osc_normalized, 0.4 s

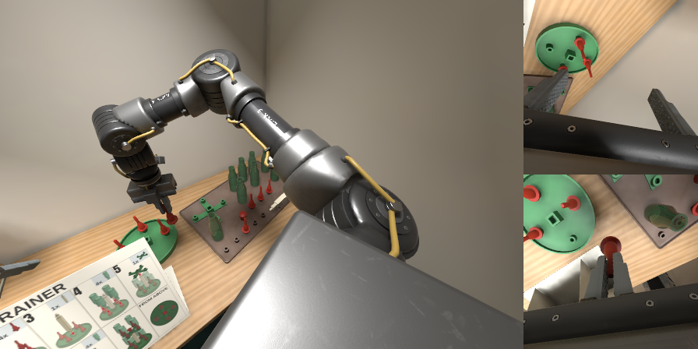R 554 -185 249, -1 0 -100, -61 -79 1, 9. L 674 103 315, 44 -37 -82, 90 17 40, 110. Base. Head -55 41. Camera 99 -68 709, 43 -61 -66, -82 -58 0

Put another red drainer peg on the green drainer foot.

[0.251, 0.427, -0.312, -0.004, 0.001, 0.067, 1.00, 0.000, 0.000, 0.000, 0.000, 0.000, 0.000, -1.00, 0.000, 0.000, 0.000, 0.000, 0.000]
